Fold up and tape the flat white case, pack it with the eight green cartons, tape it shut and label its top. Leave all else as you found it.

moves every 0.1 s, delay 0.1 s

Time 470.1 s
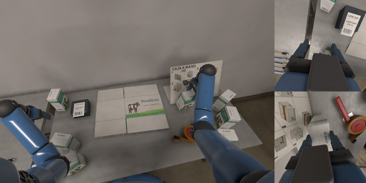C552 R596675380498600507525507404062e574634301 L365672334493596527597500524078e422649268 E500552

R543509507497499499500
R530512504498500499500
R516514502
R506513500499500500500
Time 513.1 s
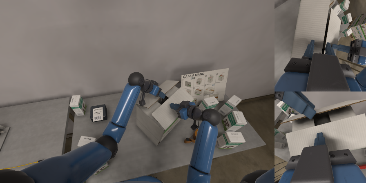C552 R552663351450560562578499563000e557657245 L539656364561577520565466432040e470643287 E500552

R500510501497500499500 L506523494510500514500
R500507500 L504521496509500513500
L503518497508501511500
R503499497 L502515498506501508500
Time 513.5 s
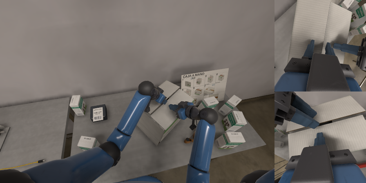C552 R552666352452564560578500563000e557657245 L541664361545583532569490428040e473645281 E500552

R509494493499499499540 L501511499503500505500
R520489488499497495540 L500508500
R531488485500493490540
R542497486500488482540 L500505500
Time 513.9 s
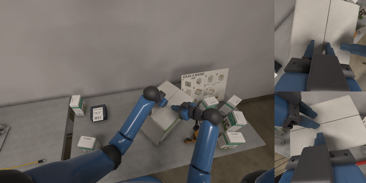C552 R556664348453566559577498564000e557657246 L542668361539584537569500428040e475646279 E500552

R550510489500484476540
R553525494500481471540
R552537499500479469532
R550546502500477469500
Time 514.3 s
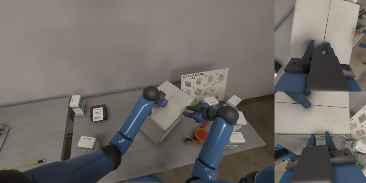C552 R576667343465579550556475579042e561656252 L542668361539584537569500428040e474646279 E500552

R548551504499476469500
R546555505496475470500
R545557505494474471500
R545556504493472472500
